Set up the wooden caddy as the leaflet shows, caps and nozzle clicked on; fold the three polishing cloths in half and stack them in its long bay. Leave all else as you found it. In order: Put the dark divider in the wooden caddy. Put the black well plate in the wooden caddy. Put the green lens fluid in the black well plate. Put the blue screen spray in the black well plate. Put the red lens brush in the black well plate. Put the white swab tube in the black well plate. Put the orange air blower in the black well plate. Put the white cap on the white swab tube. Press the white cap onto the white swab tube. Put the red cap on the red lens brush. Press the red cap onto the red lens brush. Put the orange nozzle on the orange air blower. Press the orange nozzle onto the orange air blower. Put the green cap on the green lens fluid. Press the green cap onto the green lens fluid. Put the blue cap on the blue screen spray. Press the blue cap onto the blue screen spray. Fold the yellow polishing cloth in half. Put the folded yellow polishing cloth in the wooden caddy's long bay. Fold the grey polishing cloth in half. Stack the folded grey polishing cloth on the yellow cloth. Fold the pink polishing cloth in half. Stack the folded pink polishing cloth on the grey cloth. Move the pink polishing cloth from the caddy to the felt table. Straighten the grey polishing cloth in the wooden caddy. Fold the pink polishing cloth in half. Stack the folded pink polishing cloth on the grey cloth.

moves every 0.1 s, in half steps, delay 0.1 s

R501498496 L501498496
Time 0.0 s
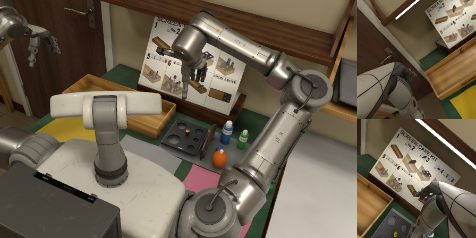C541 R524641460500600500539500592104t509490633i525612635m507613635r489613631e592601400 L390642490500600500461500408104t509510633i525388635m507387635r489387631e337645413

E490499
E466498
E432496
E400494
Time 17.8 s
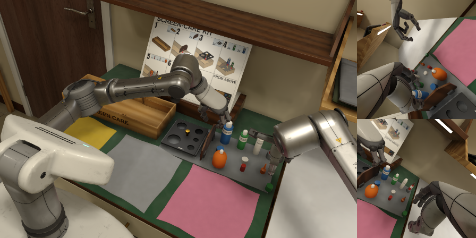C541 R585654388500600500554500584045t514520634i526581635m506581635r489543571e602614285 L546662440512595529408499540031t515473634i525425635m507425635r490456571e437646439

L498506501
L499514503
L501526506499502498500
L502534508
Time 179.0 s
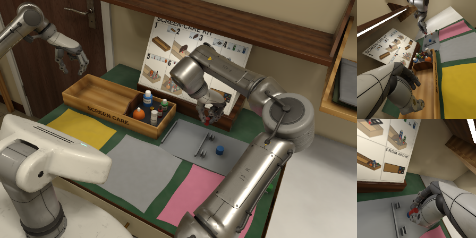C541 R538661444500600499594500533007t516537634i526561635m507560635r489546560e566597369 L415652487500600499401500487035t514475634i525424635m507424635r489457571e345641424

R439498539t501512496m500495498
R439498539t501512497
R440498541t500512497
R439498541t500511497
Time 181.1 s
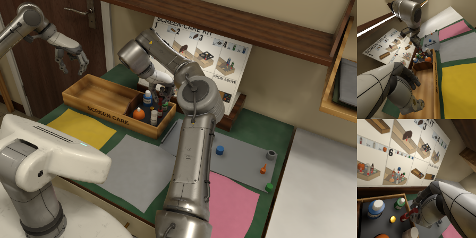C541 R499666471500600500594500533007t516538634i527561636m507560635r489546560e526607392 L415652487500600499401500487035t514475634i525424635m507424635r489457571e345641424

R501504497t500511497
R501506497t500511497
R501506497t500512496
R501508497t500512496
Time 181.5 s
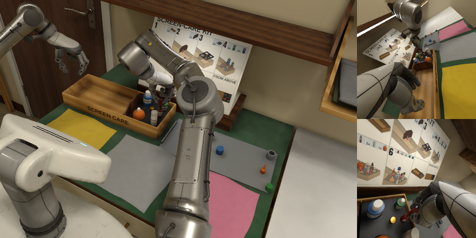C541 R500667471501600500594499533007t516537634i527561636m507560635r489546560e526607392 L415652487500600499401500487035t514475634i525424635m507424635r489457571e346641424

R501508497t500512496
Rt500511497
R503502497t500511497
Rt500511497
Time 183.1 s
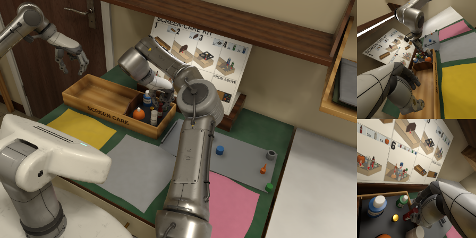C541 R500673471501600500594499533007t516538634i527561636m507560635r489546560e526610393 L415652487500600499401500487035t514475634i525424635m507424635r489457571e346641424

Rt500512496
Rt500512496
Rt500512496
Rt500511497
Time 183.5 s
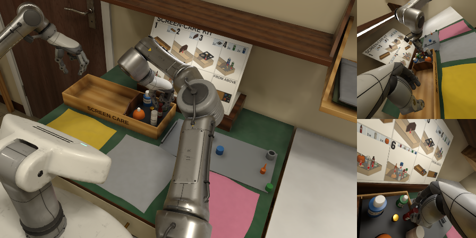C541 R500673471501600500594499533007t516538634i527561636m507560635r489546560e526610393 L415652487500600499401500487035t514475634i525424635m507424635r489457571e346641424

Rt500506498i499496499m500498499
Rt500501500i500499500m500499500
Rt500499500i500501500m500501500
Rm500501500
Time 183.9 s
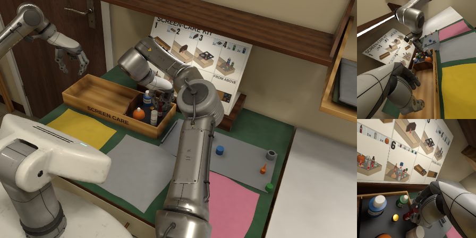C541 R500672471501600500594499533008t516537635i527562636m507560636r489546560e526610393 L415652487500600499401500487035t514475634i525424635m507424635r489457571e346641424

Rt500499500i500501500m500502500
Ri500501500
Rt499496500i500506500m500506500r500500501
Rt499493499i500510499m500511499r500498505
Rt499495500i499507500m500508500r500499506
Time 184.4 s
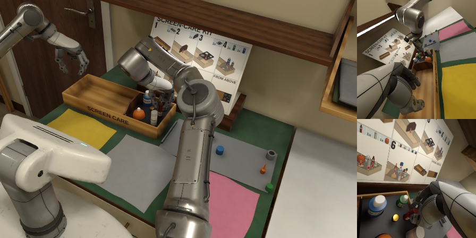C541 R500673471501600500594499533016t516533635i527566636m507565635r489546561e526610393 L415652487500600499401500487035t514475634i525424635m507424635r489457571e346641424

Rt500498500i499503500r500499506
Rr500499506
Rt500501500i499499500
Rr500499503
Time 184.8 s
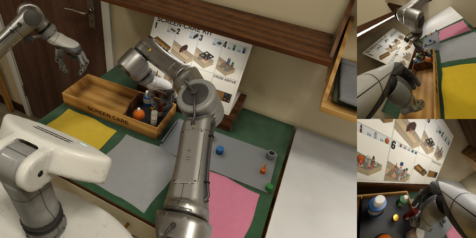C541 R500673471501600500594499533025t515530634i526571636m507571636r489544569e526610393 L415652487500600499401500487035t514475634i525424635m507424635r489457571e346641424

hold
Rr500500501
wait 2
R501492497
R501484497
R501476497
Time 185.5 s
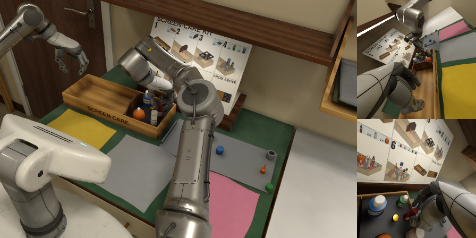C541 R500672471501600500594499533024t515530634i525571636m507571636r489544571e526609393 L415652487500600499401500487035t514475634i525424635m507424635r489457571e346641424

R501472497
R501476497
R501482497
hold
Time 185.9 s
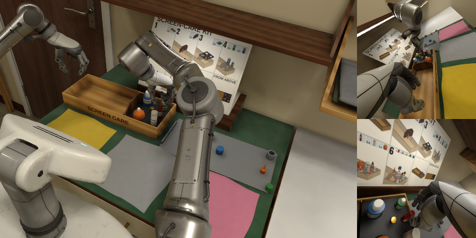C541 R500667471501600500594499533024t515530634i525571636m507571636r489544571e526607392 L415652487500600499401500487035t514475634i525424635m507424635r489457571e346641424

hold
hold
Rt501504500i500496500m500496500
Rt501505500i500494500m500494500
Rt501505500i500494500
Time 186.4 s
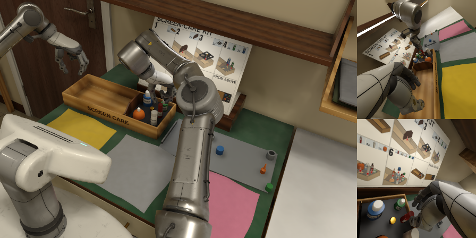C541 R500667471501600500594499533021t516532634i525569636m507569636r489544571e526607392 L415652487500600499401500487035t514475634i525424635m507424635r489457571e346641424

Rt501505500i500494500m500494500
Rt501504500i500494500m500494500
Rt501504500i500494500m500494500
Rt501504500i500494500m500494500
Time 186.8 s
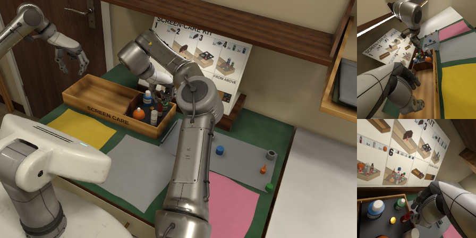C541 R500667471501600500594499533007t516538634i526561636m507562636r489544571e526607392 L415652487500600499401500487035t514475634i525424635m507424635r489457571e346641424

Rt501504500i500494499m500494499
Rt501504500
Rt501504500m500498500
Rt500503499i500498500m500499500
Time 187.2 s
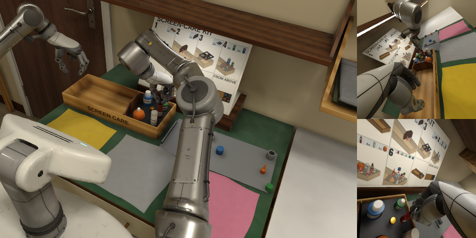C541 R500667471501600500594499533000t517542634i526555635m507555635r489544571e526607392 L415652487500600499401500487035t514475634i525424635m507424635r489457571e346641424

Rt501511496i498494498m499495498r500500498
Rt502521491i497489495m499490494r500500497
Rt502523490i497489495m499489494r500500497
Rt501513495i498493497m500495497r500500497
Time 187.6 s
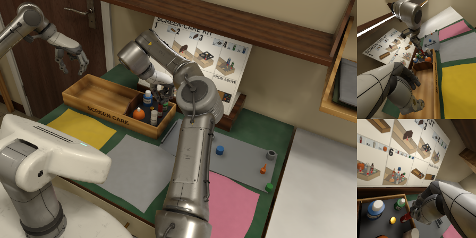C541 R500667471501600500594499533000t518546633i526554635m506552633r489544569e526607392 L415652487500600499401500487035t514475634i525424635m507424635r489457571e346641424

R502498495t500503499i498497499m500500501r500500497
R502500495t500499500i499499500m500502501r500500497
R504502494r500501497
R503504492t500501499
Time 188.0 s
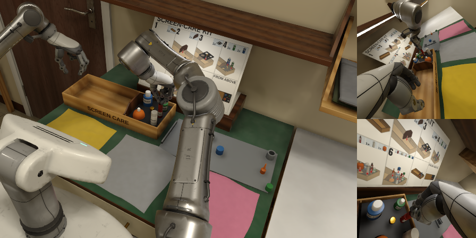C541 R500667471501600500594499533000t518545634i526555636m506553634r489544565e526607392 L415652487500600499401500487035t514475634i525424635m507424635r489457571e346641424

R503506492r500501500
R501508493
R502508495
R501508497t501505499i499496499m500498500r500500501
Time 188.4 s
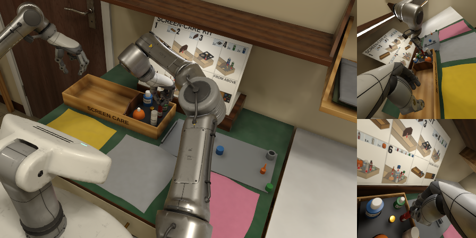C541 R500668470501600500594499533000t518544633i526555636m506553634r489545565e527607392 L415652487500600499401500487035t514475634i525424635m507424635r489457571e346641424

R501512497t500506499i499495499r500499502
R501516497t500507498m500498499
R501518497t501508498i498495498
R501522497t501509497i498494498
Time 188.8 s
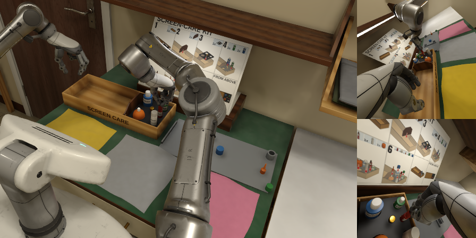C541 R500669470501600501594499533000t518544634i526555636m506552634r489544566e527608392 L415652487500600499401500487035t514475634i525424635m507424635r489457571e346641424

R501524497t501510497m500497499r500500499
Rt501511496i498493497m500497498
R501524497t501512496i498492497m500496498r500501499
Rt501513495r500501499
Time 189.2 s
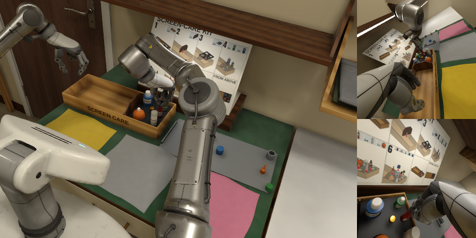C541 R500669470501600501594499533000t518545634i527555636m507551634r489544565e527608392 L415652487500600499401500487035t514475634i525424635m507424635r489457571e346641424

Rt501514495m499496498
Rt501515494i496491496m499495497r500500499
Rt501516494i496490496r500500499
R501520497t502517493m499495497r500500499
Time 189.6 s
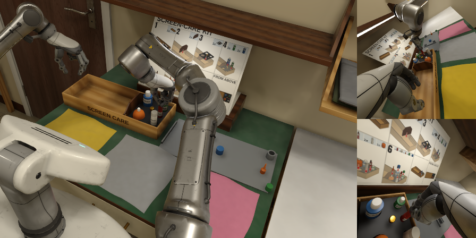C541 R500669470501600502594499533000t518545634i526556636m506551633r489545564e527608392 L415652487500600499401500487035t514475634i525424635m507424635r489457571e346641424

R501516497t502518492i496488495r500501499
R501508497t502519492m500494497r500501499
R501498497t502520491i496487494m500494496r500500499
R500492496t502522490r500500499
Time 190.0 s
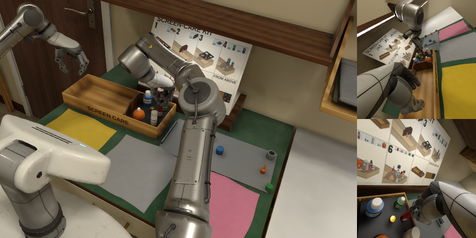C541 R500669471501600501594499533000t518545634i526556636m506550633r489546563e527608392 L415652487500600499401500487035t514475634i525424635m507424635r489457571e346641424

R500488496t502523490i496486494m499494496r500500499
Rt502523490i495485494r500501499
Rt502524489i495484493m500493496r500501499
Rt502523489r500500499
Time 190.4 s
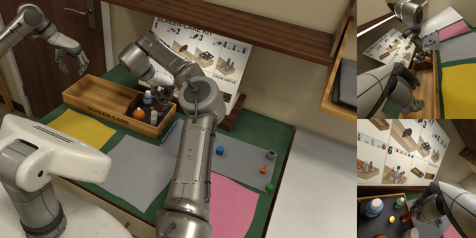C541 R500667470501600500594499533000t518549633i524557636m506548632r489546562e527607392 L415652487500600499401500487035t514475634i525424635m507424635r489457571e346641424

R501498497t502522489r500500499
Rt502520491i498485494m499496498
Rt502520491
Rt502519491
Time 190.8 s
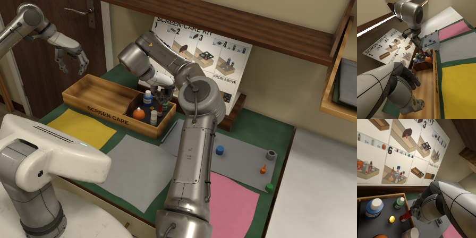C541 R500667470501600500594499533000t519550632i527556636m507548632r489546561e527607392 L415652487500600499401500487035t514475634i525424635m507424635r489457571e346641424

Rt501516493i496488495m499497498
Rt501514494i496490496m499499499r500500501
Rt501502497i499499498m499507501r500498504
Rt498486501i501512501m500519504r500497507
Rt496478501i500516500m500524504r500498508
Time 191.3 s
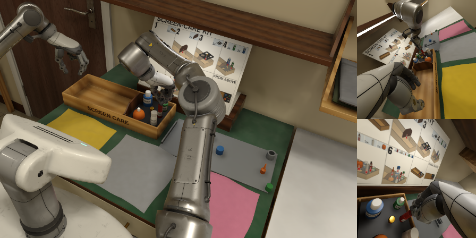C541 R500667470501600500594499533000t519550632i527558636m506550631r489545564e527607392 L415652487500600499401500487035t514475634i525424635m507424635r489457571e346641424

Ri500514500m500521504r500499506
Rt498489501i499507499m500509501r500500504
hold
hold
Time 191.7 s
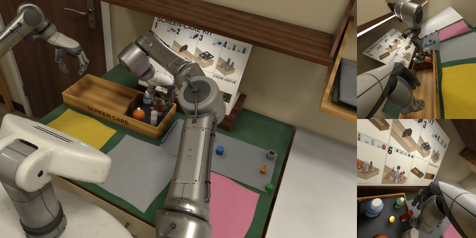C541 R500667470501600500594499533029t515528634i526573636m506573636r489544572e527607392 L415652487500600499401500487035t514475634i525424635m507424635r489457571e346641424

hold
Ri499500500
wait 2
R501504497
R502510499
R500520500
R499524503
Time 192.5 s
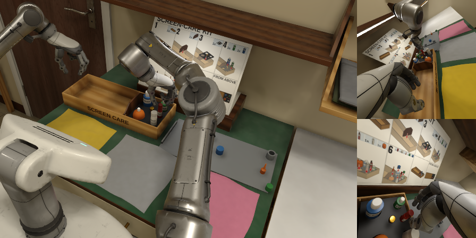C541 R500669471501600500594499533029t515528634i525573636m506573636r489544572e527608392 L415652487500600499401500487035t514475634i525424635m507424635r489457571e346641424

R498520501
R500510500
R501504497
R503500497
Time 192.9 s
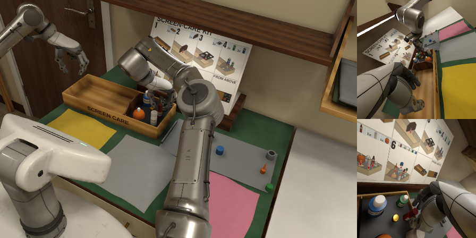C541 R500673471501600500594499533029t515528634i525573636m506573636r489544572e526610393 L415652487500600499401500487035t514475634i525424635m507424635r489457571e346641424

hold
hold
Ri500498500m500497500
Rt501504501i500495500m500494500
R501498497i500495500
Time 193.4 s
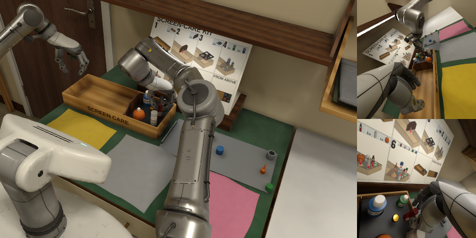C541 R500673471501600500594499533028t515528634i525572636m506572636r489544572e527610393 L415652487500600499401500487035t514475634i525424635m507424635r489457571e346641424

Rt501504500i500494500m500494499
Rt501506500i500494500m500494500
Ri500494500m500494500
Rt501505500i500494500m500495500
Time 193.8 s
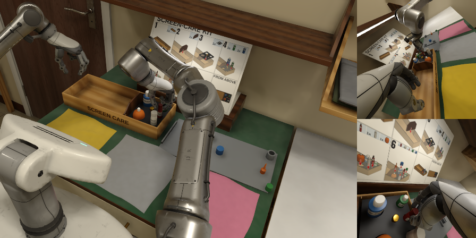C541 R500673471501600500594499533014t516534634i525564636m506564636r489544572e526610393 L415652487500600499401500487035t514475634i525424635m507424635r489457571e346641424

Rt500501500i500498500m500494500
Rm500494499
Rt501504499i500496499m500499499
Rt501510497i499495498m500499498r500500498
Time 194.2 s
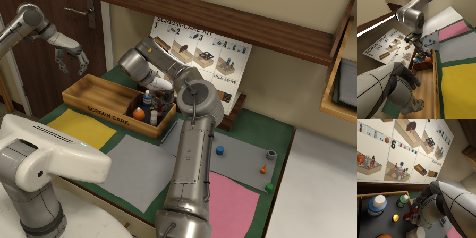C541 R500673471501600500594499533010t516534635i526562636m506559636r489544572e526610393 L415652487500600499401500487035t514475634i525424635m507424635r489457571e346641424

Rt501512497i499494498m500498498r500500497
Rt501511497r500500497
Rt501510497m500496498r500500497
Rt501509497r500500497
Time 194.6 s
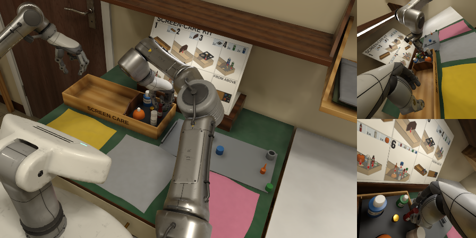C541 R500673471501600500594499533008t516536634i526562636m507560635r489544569e526610393 L415652487500600499401500487035t514475634i525424635m507424635r489457571e346641424

Rt501510497i499494498r500500497
hold
Rt501510497r500501497
R501496497
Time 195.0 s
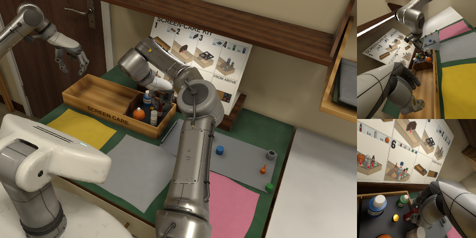C541 R500673471501600500594499533008t516536634i526561636m507560635r489544565e526610393 L415652487500600499401500487035t514475634i525424635m507424635r489457571e346641424

R501492497
R501492497t501509498r500501497
R501492497
hold
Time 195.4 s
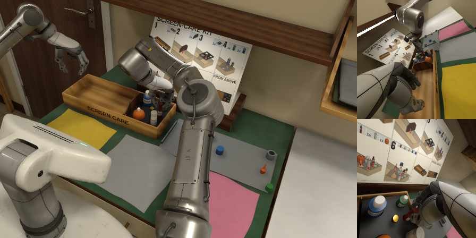C541 R500672471501600500594499533008t516536634i526561636m507560635r489545562e526610393 L415652487500600499401500487035t514475634i525424635m507424635r489457571e346641424

Rt501510497r500501499
hold
hold
R500500496
